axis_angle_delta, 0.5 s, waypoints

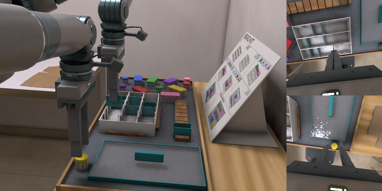R 431 -185 857, 0 0 -100, 5 -100 0, 45. L 447 82 879, 1 0 -100, 5 -100 0, 1. Camera 658 -803 1228, -13 93 -35, 99 15 4

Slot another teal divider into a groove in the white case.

right position: 0.0 0.0 0.0
left position: -0.1 -0.1 -0.8; rotation: 0.05 1.00 -0.05 0.2; gripper: 0.0
